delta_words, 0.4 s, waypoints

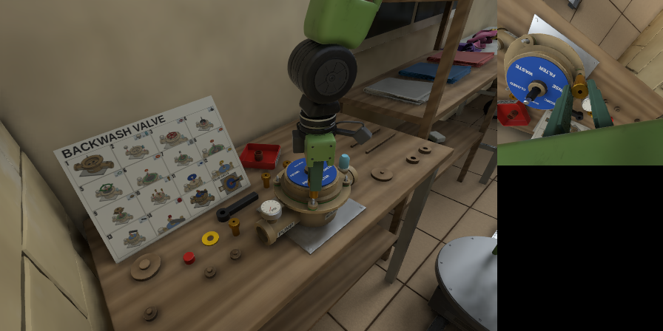R 102 370 434, 0 100 0, -6 0 -100, 26. Base. Camera 529, -6 57 82, 99 11 0

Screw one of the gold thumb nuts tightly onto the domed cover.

R down 4 away 1 tipaway 0 close 8 B500500500
